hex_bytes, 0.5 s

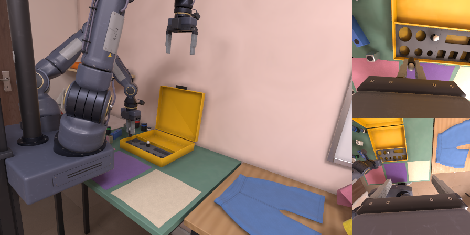R 12 -35 877, 0 100 0, 80 0 -60, 110. L -218 389 1060, 0 100 0, 80 0 -60, 19. Base. Camera 502, 2 27 96, 100 -8 0

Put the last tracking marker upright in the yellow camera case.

80080B80280080080000085FB3E9A6800800800DC2800800800
